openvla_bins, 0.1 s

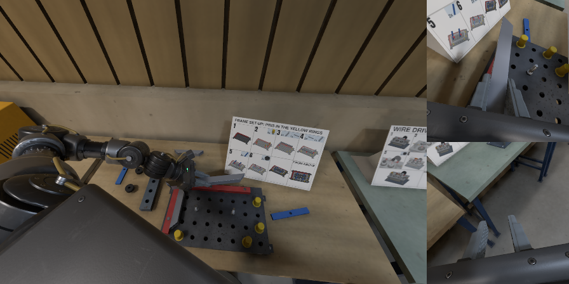R 616 537 232, 58 4 82, 68 52 -51, 34. L -27 154 646, 77 38 52, 12 71 -69, 25. Base. Camera 727, 0 -70 -72

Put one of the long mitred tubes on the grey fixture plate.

128 128 128 128 128 128 78 140 137 130 128 136 136 0 128 128 128
